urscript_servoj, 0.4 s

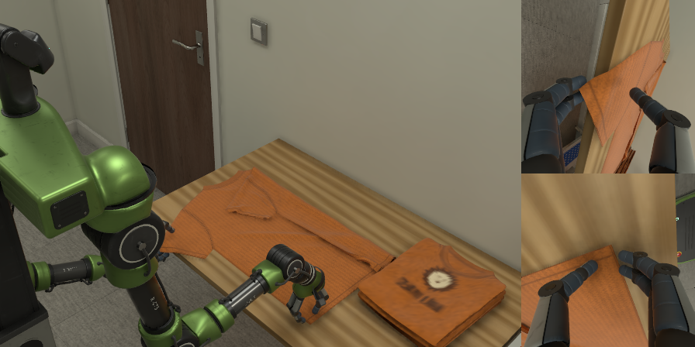R joints 4 4 99 -9 -62 -166, 563 -267 804, 3 0 -100, -96 28 -3, 28, tips 0 -23 146, 12 22 146, -12 22 146. L joints -9 -28 101 -129 -30 -48, 464 247 789, 77 19 -61, 60 15 79, 59, tips 0 39 145, 12 -37 147, -12 -37 146. Torso joints 615. Base. Camera -344 -1044 2109, 56 60 -58, 73 -69 0
servoj([0.0643, 0.0751, 1.7196, -0.1565, -1.0828, -2.8978]) # right
rq_move(198) # right
set_thumb([0.000, -0.023, 0.146]) # right
set_index([0.012, 0.022, 0.146]) # right
set_middle([-0.012, 0.022, 0.146]) # right
servoj([-0.1526, -0.4910, 1.7585, -2.2519, -0.5164, -0.8354]) # left
rq_move(135) # left
set_thumb([0.000, 0.039, 0.145]) # left
set_index([0.012, -0.037, 0.147]) # left
set_middle([-0.012, -0.037, 0.146]) # left
set_torso([0.615])
set_base([0.000, 0.000, 0.0000])

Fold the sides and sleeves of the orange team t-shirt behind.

servoj([0.0655, 0.0744, 1.7047, -0.1568, -1.0674, -2.8965]) # right
servoj([-0.1503, -0.5113, 1.8342, -2.1747, -0.4815, -0.9244]) # left
rq_move(134) # left
set_index([0.012, -0.038, 0.147]) # left
set_middle([-0.012, -0.038, 0.147]) # left
